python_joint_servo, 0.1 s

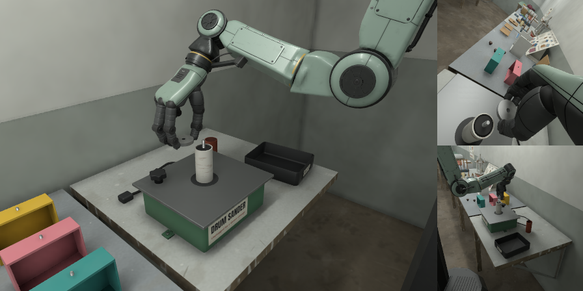R joints -35 7 100 37 -97 -70, 360 351 121, 0 0 -100, -40 92 0, 40, tips 20 26 149, 31 84 150, 8 85 150, -13 50 69. Torso joints 825. Base. Camera -268 475 404, 85 -29 -43, -32 -95 0
arm.servo_j([-0.616, 0.129, 1.748, 0.638, -1.698, -1.224])
arm.gripper.move(0.040)
arm.move_thumb(0.020, 0.026, 0.149)
arm.move_index(0.031, 0.084, 0.150)
arm.move_middle(0.008, 0.085, 0.150)
arm.move_ring(-0.013, 0.050, 0.069)
torso.move(0.825)
base.move(0.000, 0.000, 0.000)

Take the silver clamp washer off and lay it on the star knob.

arm.servo_j([-0.674, 0.190, 1.601, 0.624, -1.591, -1.231])
arm.gripper.move(0.025)
arm.move_thumb(0.021, 0.041, 0.146)
arm.move_index(0.030, 0.076, 0.149)
arm.move_middle(0.008, 0.077, 0.148)
arm.move_ring(-0.013, 0.052, 0.067)
